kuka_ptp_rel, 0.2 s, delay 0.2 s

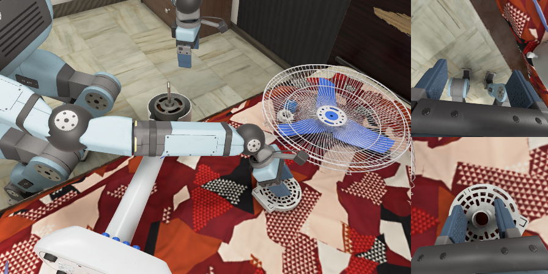R joints 71 6 -70 27 -139 47 -144, 938 -215 43, 64 -10 -76, -10 -99 5, 46. L joints 73 26 -70 95 76 -103 65, 604 106 181, 0 0 -100, 0 -100 0, 94. Torso joints 8. Camera 809 -683 729, -12 64 -76, 98 20 2

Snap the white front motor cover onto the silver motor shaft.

; hold
